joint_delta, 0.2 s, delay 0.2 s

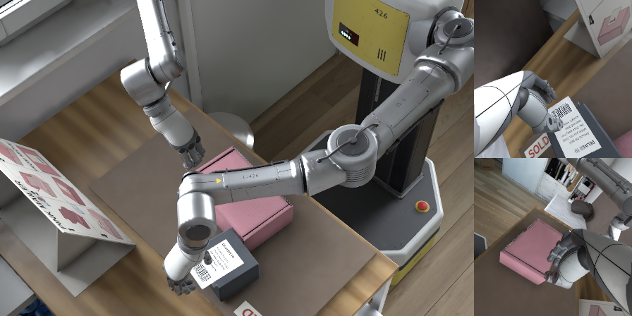R joints 88 60 -84 102 123 -50 -36, 624 -123 166, -7 1 -100, 9 100 1, 20, tips 16 33 134, 25 69 135, 7 68 135, -12 69 131. L joints 86 22 -74 44 83 -75 28, 811 91 116, -40 8 -91, -89 18 41, 45, tips 14 -20 134, 25 -82 136, 7 -81 136, -12 -82 131. Torso joints 696. Base. Camera 1228 713 1591, -39 -43 -82, -70 71 -4

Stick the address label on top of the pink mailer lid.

R500500500501499500501501t500500500i500500500m500500500r500500500 L478524497562483509535499t500500500i500501500m500500500 B500500500
